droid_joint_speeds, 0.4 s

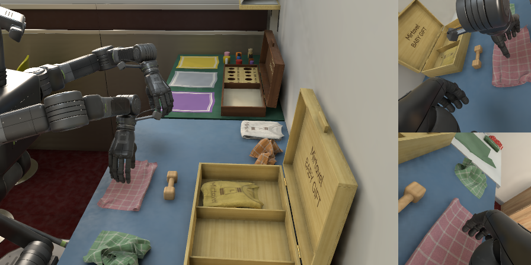R joints 118 2 -113 88 -77 106 -12, 467 -45 850, -1 0 -100, 1 -100 0, 70, tips 15 4 124, 21 89 126, 4 89 125, -13 90 122, -28 91 108. L joints 103 59 -77 103 102 -69 -11, 514 211 953, 1 0 -100, -57 82 0, 47, tips 15 -16 124, 21 -78 125, 4 -78 125, -13 -78 122, -28 -80 109. Torso joints 180. Base. Camera 800 -1086 1561, -9 88 -47, 100 9 -1

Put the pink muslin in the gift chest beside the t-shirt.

[-0.10, -0.02, -0.06, -0.01, -0.07, -0.08, 0.03, 0.27, 0.000, 0.000, 0.000, 0.000, 0.000, 0.000, 0.000, 0.000, 0.000, 0.000, 0.000, 0.000, 0.000, 0.000, 0.000, 0.15, 0.15, -0.11, 0.30, -0.29, 0.04, 0.70, 0.51, 0.000, 0.000, 0.000, 0.000, 0.000, 0.000, 0.000, 0.000, 0.000, 0.000, 0.000, 0.000, 0.000, 0.000, 0.000, 0.003, 0.000, 0.000, 0.000]
